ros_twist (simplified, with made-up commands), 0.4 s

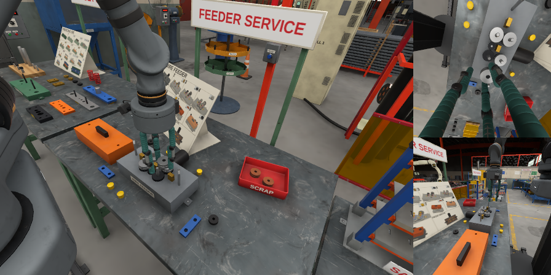R 400 80 975, 1 -1 -100, 39 92 -1, 46. Base. Camera 178 -286 1385, 60 53 -60, 70 -71 7

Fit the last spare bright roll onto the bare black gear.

twist: {linear: {x: -0.015, y: 0.066, z: -0.070}, angular: {x: 0.00, y: 0.00, z: 0.00}}
gripper: {position: 0.036}
cmd_vel: {linear: {x: 0.000, y: 0.000}, angular: {z: 0.000}}
